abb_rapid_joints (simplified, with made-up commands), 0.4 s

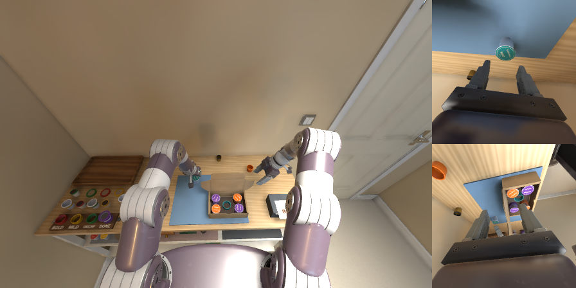R joints 19 50 1 95 -145 -50 44, 486 -232 219, -1 46 -89, -100 -2 0, 66. L joints -6 56 16 86 -5 -3 4, 585 133 111, 43 -5 -90, 12 99 0, 58. Torso joints 883. Base. Camera 27 -1 904, 72 0 -69, 0 -100 0
T_ROB_R: MoveAbsJ [18.9,49.8,1.1,94.6,-145.3,-49.8,43.9], v10, fine, tool0;
T_ROB_R: g_MoveTo 66.0;
T_ROB_L: MoveAbsJ [-6.0,56.2,15.6,85.6,-5.0,-3.0,4.0], v10, fine, tool0;
T_ROB_L: g_MoveTo 57.9;
Set_torso [883.1];
Set_base [0.0,0.0,0.0];

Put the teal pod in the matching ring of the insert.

T_ROB_L: MoveAbsJ [-5.7,63.7,15.8,79.4,-5.1,-4.6,4.8], v150, fine, tool0;
T_ROB_L: g_MoveTo 65.8;
